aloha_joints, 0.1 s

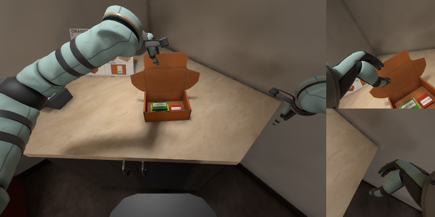R joints 21 93 -18 123 94 -110 135, 395 -449 145, 1 7 -100, 50 -87 -5, 49, tips 12 8 105, 18 70 106, 3 70 106. L joints 80 41 -45 110 73 -103 113, 537 24 323, 33 -32 -89, -94 -6 -33, 34, tips 13 -16 104, 18 -63 105, 3 -62 105. Torso joints 315. Base. Head 0 45. Camera 102 -1 533, 67 0 -74, 0 -100 0
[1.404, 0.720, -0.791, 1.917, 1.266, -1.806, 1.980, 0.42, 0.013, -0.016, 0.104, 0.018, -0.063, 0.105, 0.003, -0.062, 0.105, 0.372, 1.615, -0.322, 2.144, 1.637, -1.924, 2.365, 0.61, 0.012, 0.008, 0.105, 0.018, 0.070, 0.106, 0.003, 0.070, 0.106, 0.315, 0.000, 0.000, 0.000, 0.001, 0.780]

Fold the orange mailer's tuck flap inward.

[1.426, 0.648, -0.791, 1.703, 1.188, -1.669, 1.812, 0.42, 0.013, -0.016, 0.105, 0.018, -0.063, 0.105, 0.003, -0.063, 0.105, 0.449, 1.509, -0.311, 2.067, 1.660, -1.871, 2.237, 0.44, 0.012, 0.015, 0.105, 0.018, 0.063, 0.106, 0.003, 0.065, 0.106, 0.315, 0.000, 0.000, 0.000, 0.001, 0.780]
